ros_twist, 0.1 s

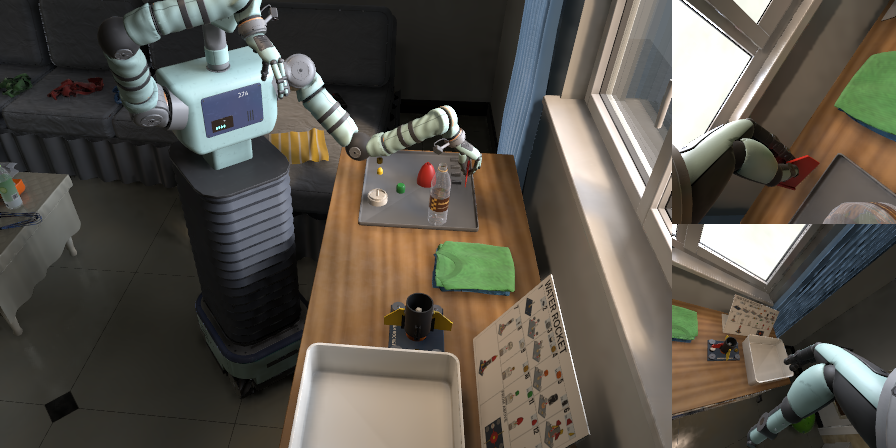R 403 -11 645, 0 0 -100, 100 0 0, 81, tips 13 -10 103, 18 89 104, 3 90 105. L 486 587 215, -7 8 -99, -73 -69 0, 0, tips 12 -32 105, 16 -43 104, 4 -44 105. Base. Camera 1532 -548 1242, -66 41 -63, 54 84 -2

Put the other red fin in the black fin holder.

right_twist: {linear: {x: 0.010, y: 0.004, z: -0.003}, angular: {x: 0.00, y: 0.00, z: 0.00}}
right_gripper: {position: 0.081}
right_thumb: {thumb_x: 0.000, thumb_y: 0.000, thumb_z: 0.000}
right_index: {index_x: 0.000, index_y: 0.000, index_z: 0.000}
right_middle: {middle_x: 0.000, middle_y: 0.000, middle_z: 0.000}
left_twist: {linear: {x: 0.007, y: 0.003, z: -0.005}, angular: {x: 0.00, y: 0.00, z: 0.00}}
left_gripper: {position: 0.000}
left_thumb: {thumb_x: 0.000, thumb_y: 0.000, thumb_z: 0.000}
left_index: {index_x: 0.000, index_y: 0.000, index_z: 0.000}
left_middle: {middle_x: 0.000, middle_y: 0.000, middle_z: 0.000}
cmd_vel: {linear: {x: 0.200, y: -0.165}, angular: {z: 0.00}}
